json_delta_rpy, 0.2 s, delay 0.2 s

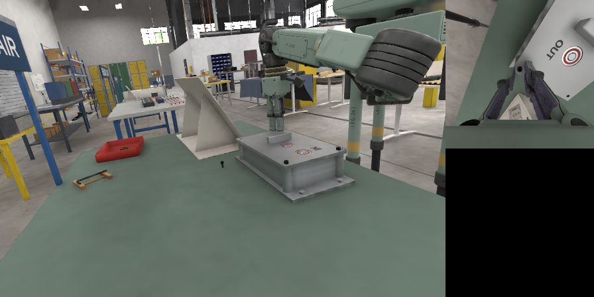R 451 -228 953, 0 0 -100, 99 17 0, 18. Base. Camera 1070 247 1139, -60 -74 -30, -75 65 -12

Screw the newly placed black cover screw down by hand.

{"arm": {"position": {"x": 2.1, "y": 1.7, "z": -0.3}, "rotation": {"roll": -0.2, "pitch": 0.1, "yaw": 25.7}}}
